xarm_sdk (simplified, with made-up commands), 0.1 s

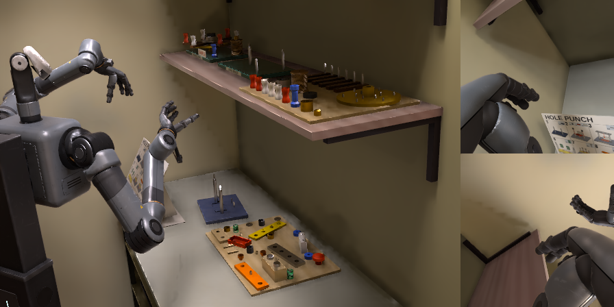R 541 -227 1270, 91 -27 33, 27 96 5, 96, tips 17 -13 122, 29 106 123, 6 107 125, -18 107 121. L 555 88 1316, 0 0 -100, -100 0 0, 96, tips 17 13 122, 29 -106 123, 6 -107 125, -18 -107 121. Base. Camera -1045 -1360 1779, 81 49 -33, 49 -87 -7
right.set_servo_cartesian([541.1, -226.7, 1270.0, 8.2, 70.7, -7.8])
right.set_gripper_position(850)
right.move_thumb(16.9, -12.9, 121.7)
right.move_index(29.1, 106.4, 123.3)
right.move_middle(5.6, 107.0, 124.6)
right.move_ring(-18.0, 106.8, 121.1)
left.set_servo_cartesian([555.2, 88.3, 1316.0, 179.9, -0.1, -90.0])
left.set_gripper_position(850)
left.move_thumb(16.9, 12.7, 121.9)
left.move_index(29.1, -106.0, 123.5)
left.move_middle(5.6, -106.9, 124.6)
left.move_ring(-18.0, -107.0, 121.0)
base.move(0.0, 0.0, 0.0)

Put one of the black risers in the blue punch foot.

right.set_servo_cartesian([544.1, -264.9, 1236.4, 40.5, 76.9, 20.0])
right.move_thumb(16.8, -12.8, 121.7)
right.move_index(28.7, 106.6, 123.7)
right.move_middle(5.6, 107.2, 124.6)
right.move_ring(-17.7, 106.8, 121.1)
left.set_servo_cartesian([555.5, 87.6, 1315.7, 179.9, -0.1, -90.0])
base.move(0.2, 0.0, 0.0)
